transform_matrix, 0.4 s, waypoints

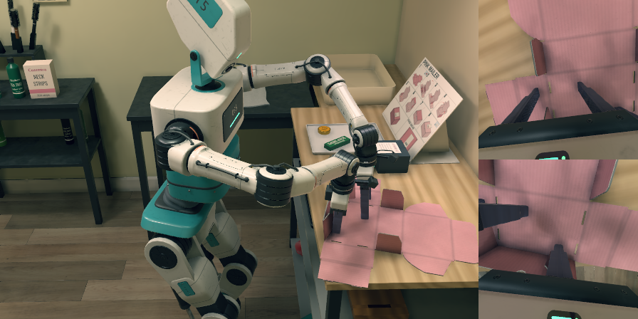R 482 -53 18, -3 10 -99, 0 -99 -11, 0. L 560 95 16, 10 0 -99, 0 -100 0, 100. Base. Camera 563 -1318 1031, -25 82 -52, 96 28 -3
right matrix: 0.999 0.001 -0.033 0.482 0.005 -0.994 0.105 -0.053 -0.032 -0.105 -0.994 0.018; gripper: 0.000
left matrix: 0.995 0.005 0.102 0.560 0.005 -1.000 0.001 0.095 0.102 0.000 -0.995 0.016; gripper: 0.100
base: 0.000 0.000 0.000

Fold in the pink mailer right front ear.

right matrix: 0.993 -0.004 0.114 0.531 -0.019 -0.992 0.127 -0.080 0.113 -0.128 -0.985 0.018
left matrix: 0.995 0.004 0.100 0.561 0.004 -1.000 0.002 0.095 0.100 -0.001 -0.995 -0.001
